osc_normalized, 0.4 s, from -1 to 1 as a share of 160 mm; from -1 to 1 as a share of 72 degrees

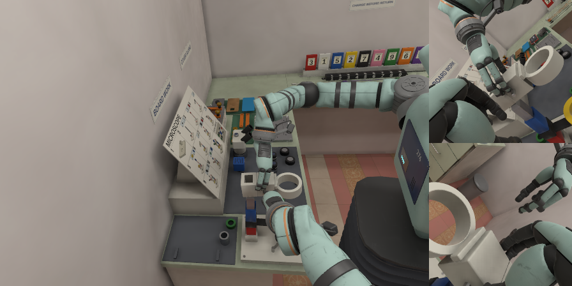R 460 77 1110, 21 3 -98, -18 98 -1, 43, tips 14 12 105, 18 67 105, 3 67 105. L 412 202 1126, 13 -23 -96, -47 84 -27, 15, tips 13 -20 104, 12 -59 105, 6 -36 62. Base. Camera 364 610 1681, 30 -73 -62, -95 -29 -12

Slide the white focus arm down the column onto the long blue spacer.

[0.006, 0.004, -0.098, 0.000, 0.000, 0.000, 0.30, 0.000, 0.000, 0.000, 0.000, 0.000, 0.000, 0.000, 0.000, 0.000, 0.000, 0.000, 0.000, 0.000, 0.000, 0.000, 0.63, 0.000, 0.000, 0.000, 0.000, 0.000, 0.000, 0.000, 0.000, 0.000, 0.000, 0.000, 0.000]
